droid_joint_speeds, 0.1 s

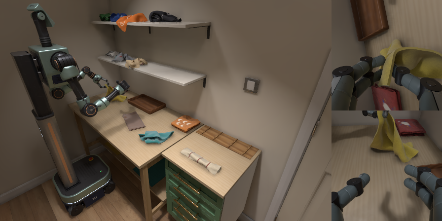R joints 2 16 109 71 -88 19, 455 -110 194, 16 83 -54, 99 -13 9, 53, tips 0 -35 146, 12 35 147, -12 35 147. L joints -9 -9 129 13 -82 -24, 480 135 187, 60 -33 -73, -69 24 -68, 0, tips 0 8 143, 12 -10 145, -12 -8 144. Torso joints 779. Base. Camera -255 -1495 816, 60 65 -48, 72 -69 -3

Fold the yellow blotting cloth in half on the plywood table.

[-0.01, 0.09, -0.13, 0.24, 0.08, -0.12, 0.59, 0.000, 0.011, -0.003, 0.000, 0.000, 0.000, 0.000, 0.000, 0.000, 0.19, 0.10, 0.27, 0.14, -0.55, 0.37, 1.00, 0.000, 0.000, 0.000, 0.000, 0.000, 0.000, 0.000, 0.000, 0.000, 0.000, 0.000, 0.000, 0.00]
